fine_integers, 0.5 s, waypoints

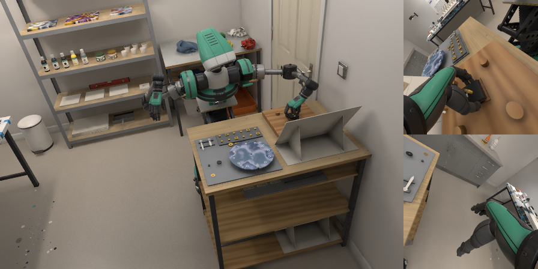R 331 -433 181, 0 0 -100, 91 -42 0, 96, tips 15 -12 123, 21 106 124, 4 106 125, -13 107 122, -28 104 102. L 493 376 63, -1 0 -100, 0 100 0, 50, tips 16 -12 124, 24 -77 125, 7 -78 125, -10 -43 56, -22 -42 51. Base. Camera 2095 -437 1246, -80 11 -59, 22 97 -12
33128,-43306,18076,-26479,-16820,-26,9600,1499,-1204,12306,2108,10565,12424,399,10633,12532,-1250,10669,12162,-2812,10437,10222,49268,37645,6301,33,-31325,-20,5024,1597,-1233,12431,2395,-7725,12514,652,-7789,12511,-1046,-4318,5566,-2240,-4218,5095,0,0,0

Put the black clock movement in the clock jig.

33096,-43360,18159,-26479,-16820,-30,9600,1492,-1200,12307,2112,10562,12425,393,10631,12533,-1256,10666,12164,-2816,10434,10224,49526,37388,6263,168,-31321,7,3587,1839,-4027,11857,2270,-6361,12338,593,-6537,12181,-1064,-4337,5553,-2200,-4224,5099,40,7,3
